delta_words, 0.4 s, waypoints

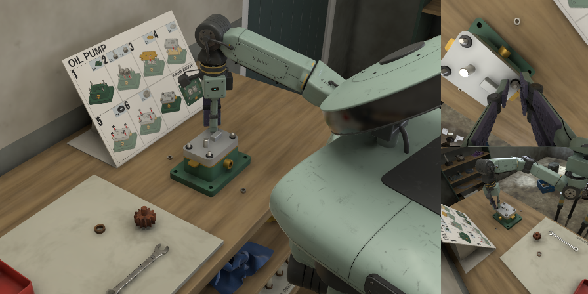R -13 740 1167, 0 100 0, -13 0 99, 19. Base. Camera 848, 1 57 82, 100 -1 0

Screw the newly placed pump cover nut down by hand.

R right 1 up 1 ccw 53 B500500500
